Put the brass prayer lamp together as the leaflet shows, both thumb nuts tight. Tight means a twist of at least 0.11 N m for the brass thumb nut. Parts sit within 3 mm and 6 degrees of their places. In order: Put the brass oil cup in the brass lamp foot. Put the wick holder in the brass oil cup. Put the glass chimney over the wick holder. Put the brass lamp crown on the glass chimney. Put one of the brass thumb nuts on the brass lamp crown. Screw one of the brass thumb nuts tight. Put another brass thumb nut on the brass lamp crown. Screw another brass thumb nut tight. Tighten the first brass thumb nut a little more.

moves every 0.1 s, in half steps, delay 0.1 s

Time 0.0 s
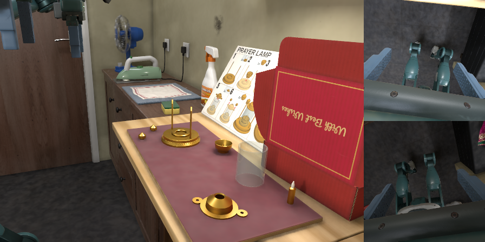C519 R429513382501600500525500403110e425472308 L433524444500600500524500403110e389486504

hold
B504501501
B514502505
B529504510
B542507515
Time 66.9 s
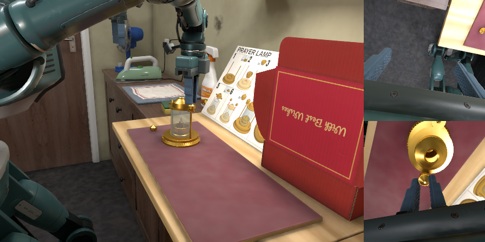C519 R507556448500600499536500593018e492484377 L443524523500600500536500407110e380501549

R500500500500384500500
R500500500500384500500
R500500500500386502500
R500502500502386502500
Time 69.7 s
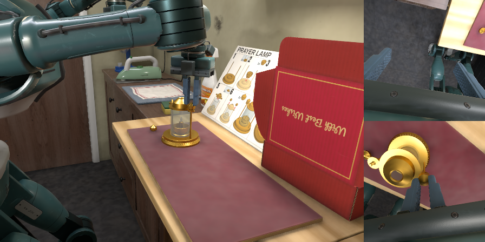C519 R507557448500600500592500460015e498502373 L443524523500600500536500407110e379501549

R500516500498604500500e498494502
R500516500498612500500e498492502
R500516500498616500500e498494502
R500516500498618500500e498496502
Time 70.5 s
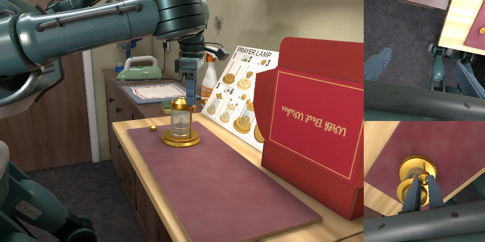C519 R507557448501600501467501405014e497498373 L443524523500600500536500407110e380501549

R500516498498616502500
R500516498498616500500e498492500
R500516498498616500500e497486505
R500516498498616500500e497488505
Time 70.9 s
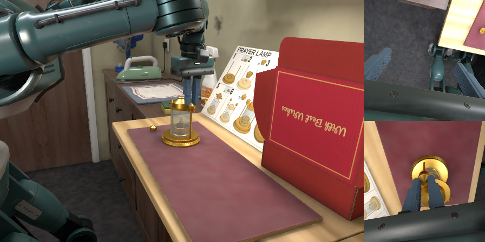C519 R507557448501600501408501461014e497496374 L443524523500600500536500407110e380501549

R499516496498618502500e497490505
R499516496498618502500
R497516496498618500500
R497516496496616501500
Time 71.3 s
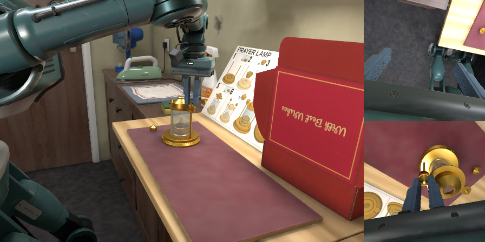C519 R507557448500600501409500542014e496492374 L443524523500600500536500407110e379501549

R498516498498616502500
R498516498498618502500e493484509
R498516498498618502500
R498516498498616502500
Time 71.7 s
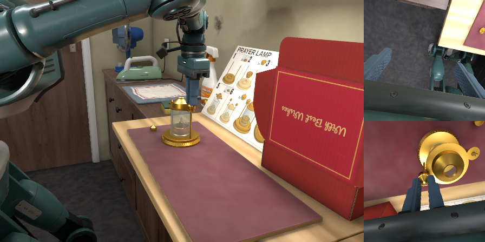C519 R507557448501600501471499596014e494489375 L443524523500600500536500407110e380501549

R498514498498616502500
R498514498498618500500
R498514498498616500500
R498514500498616502500e488478514
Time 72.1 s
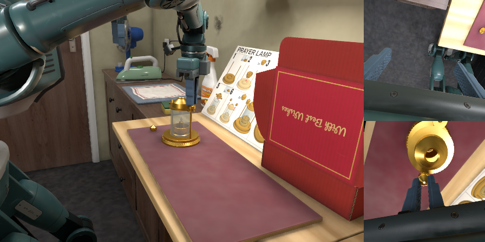C519 R507557448501600501551499586014e492485376 L443524523500600500536500407110e380501549

R498514500498616502500
R498514500498610500500
R498514500498570500500
R498514500500528502500
